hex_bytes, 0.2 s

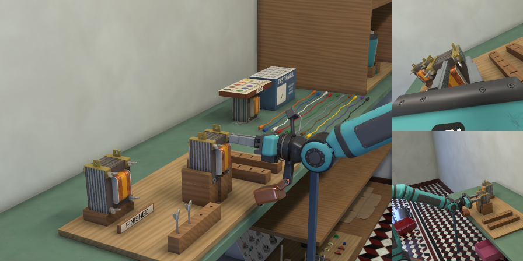R 95 471 1356, -86 0 51, 50 25 83, 34. Base. Camera 653, -1 31 95, 100 3 0

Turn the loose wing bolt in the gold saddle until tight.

7FE80A8008037FF7F8BA4800800800
